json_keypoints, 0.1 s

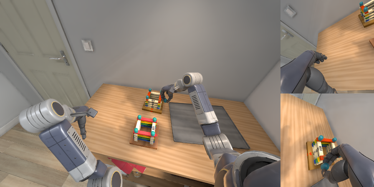R 575 -310 147, -1 0 -100, 93 36 -1, 14, tips 15 33 124, 23 62 125, 5 61 125, -10 42 56, -22 42 51. L 456 143 203, 0 0 -100, -99 12 0, 96, tips 15 12 123, 21 -106 124, 4 -106 125, -13 -107 122, -28 -104 102. Base. Camera 116 -22 626, 75 -19 -64, -24 -97 0
{"right": {"points": [575.5, -310.1, 266.5, 559.1, -316.2, 146.6, 590.4, -303.9, 146.4], "thumb": [14.5, 32.8, 123.9], "index": [23.0, 61.6, 124.9], "middle": [5.4, 61.2, 124.9], "ring": [-10.0, 42.2, 56.1], "little": [-22.0, 42.2, 50.7]}, "left": {"points": [455.7, 142.3, 323.2, 398.1, 149.7, 203.2, 513.3, 136.0, 203.2], "thumb": [15.1, 12.0, 123.1], "index": [21.1, -105.7, 124.2], "middle": [4.0, -106.2, 125.3], "ring": [-12.5, -106.9, 121.5], "little": [-28.1, -104.4, 102.2]}, "base": [0.0, 0.0, 0.000]}

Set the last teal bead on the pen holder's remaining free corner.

{"right": {"points": [610.6, -295.8, 271.9, 601.3, -299.5, 151.9, 620.0, -292.2, 151.9], "thumb": [15.5, 50.7, 117.9], "index": [21.8, 53.3, 122.3], "middle": [5.4, 52.4, 121.3], "ring": [-10.5, 41.7, 56.8], "little": [-21.5, 41.7, 50.9]}, "left": {"points": [456.1, 142.6, 323.2, 398.5, 149.9, 203.2, 513.7, 136.1, 203.2]}, "base": [-0.1, -0.2, 0.000]}
